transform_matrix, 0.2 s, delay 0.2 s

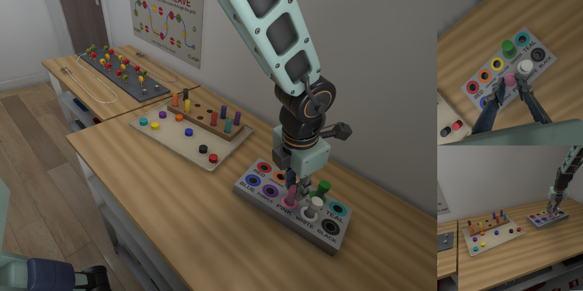R 654 -34 96, 33 -1 -94, -5 -100 0, 27. Base. Camera 287 -248 517, 41 64 -65, 89 -45 10
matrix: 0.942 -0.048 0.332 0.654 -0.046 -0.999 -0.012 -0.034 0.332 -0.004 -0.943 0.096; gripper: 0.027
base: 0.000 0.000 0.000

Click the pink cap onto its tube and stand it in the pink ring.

matrix: 0.942 -0.047 0.331 0.654 -0.046 -0.999 -0.012 -0.033 0.331 -0.004 -0.944 0.095; gripper: 0.042
